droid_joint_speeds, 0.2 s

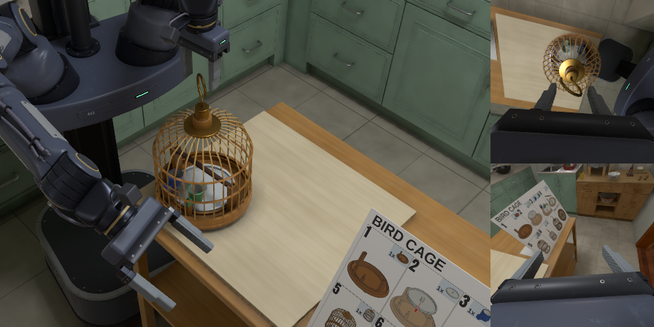R joints 15 62 32 40 -12 32 -44, 827 -189 314, 75 43 -50, 50 -87 0, 110. L joints -25 30 6 79 -21 83 -38, 469 59 361, 0 0 -100, -95 -30 0, 57. Torso joints 575. Base. Camera 1328 -454 1115, -57 42 -71, 57 82 3

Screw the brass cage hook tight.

[0.00, 0.00, 0.00, 0.00, 0.00, 0.00, 0.00, 0.00, -0.28, -0.01, -0.42, -0.01, 0.20, -0.04, 2.09, 0.48, 0.000, 0.000, 0.000, 0.00]
